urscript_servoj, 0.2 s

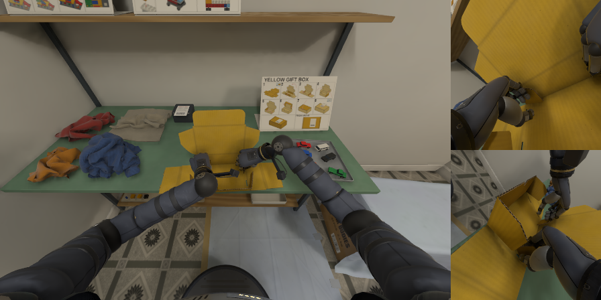R joints 38 29 -40 93 69 -70 -68, 554 -86 23, 36 6 -93, -13 99 1, 0, tips 16 41 123, 22 53 126, 3 51 125, -13 49 121, -27 48 109. L joints 33 22 -61 112 -20 -93 72, 544 92 44, 39 11 -91, -88 -24 -41, 22, tips 15 -29 124, 21 -66 125, 4 -65 125, -13 -66 121, -28 -68 110. Torso joints 661. Base. Head 0 46. Camera 130 0 575, 70 0 -72, 0 -100 0
servoj([0.6631, 0.5026, -0.6979, 1.6268, 1.2113, -1.2201, -1.1806]) # right
rq_move(255) # right
set_thumb([0.016, 0.041, 0.123]) # right
set_index([0.022, 0.053, 0.126]) # right
set_middle([0.003, 0.051, 0.125]) # right
set_ring([-0.013, 0.049, 0.121]) # right
set_little([-0.027, 0.048, 0.109]) # right
servoj([0.5720, 0.3895, -1.0572, 1.9601, -0.3423, -1.6155, 1.2645]) # left
rq_move(196) # left
set_thumb([0.015, -0.029, 0.124]) # left
set_index([0.021, -0.066, 0.125]) # left
set_middle([0.004, -0.065, 0.125]) # left
set_ring([-0.013, -0.066, 0.121]) # left
set_little([-0.028, -0.068, 0.110]) # left
set_torso([0.661])
set_base([0.000, 0.000, 0.0000])
set_head([0.0012, 0.7988])

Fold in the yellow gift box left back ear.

servoj([0.6622, 0.4992, -0.7012, 1.6161, 1.2122, -1.2200, -1.1862]) # right
set_thumb([0.019, 0.073, 0.106]) # right
set_index([0.019, 0.033, 0.116]) # right
set_middle([0.005, 0.042, 0.120]) # right
set_ring([-0.012, 0.046, 0.119]) # right
servoj([0.5723, 0.3890, -1.0567, 1.9585, -0.3409, -1.6144, 1.2642]) # left
rq_move(194) # left
set_index([0.021, -0.067, 0.125]) # left
set_base([0.000, 0.000, -0.0004])
